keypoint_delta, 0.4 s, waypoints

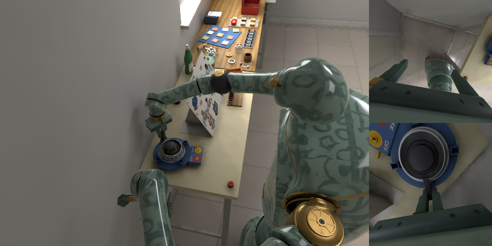R -181 1012 860, 0 100 -1, -81 0 -58, 10. L -129 814 354, 0 100 0, 25 0 97, 110. Base. Camera 1102, -5 74 67, 100 7 0

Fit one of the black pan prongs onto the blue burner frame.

R499510501492500495507500506 L500500500 B500500500
